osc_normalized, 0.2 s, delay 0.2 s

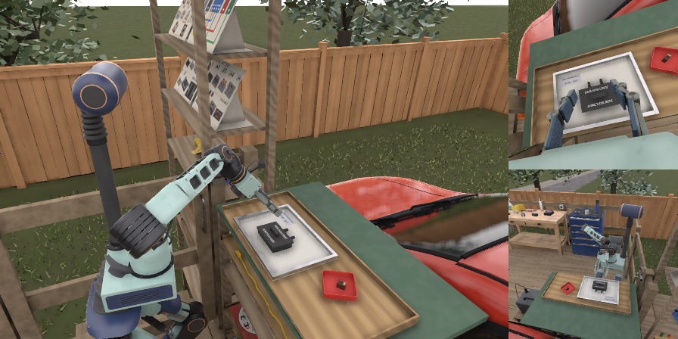R 448 -6 1036, 64 8 -77, 14 -99 1, 78. Camera 119 -931 1678, 25 85 -46, 96 -27 1

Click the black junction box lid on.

[-0.001, 0.003, 0.002, 0.000, 0.000, 0.000, -0.13]
